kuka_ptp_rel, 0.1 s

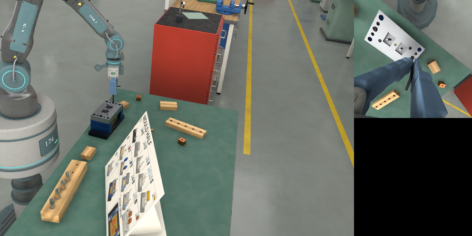R joints -33 13 126 -1 41 14, 372 219 149, 0 -1 -100, -35 94 -1, 4. Torso joints 195. Base. Camera 906 -1093 924, -14 83 -53, 97 23 11

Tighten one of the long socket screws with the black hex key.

PTP_REL {A1 0.32, A2 0.34, A3 -0.50, A4 0.44, A5 0.70, A6 2.94}
GRIP(0.0)
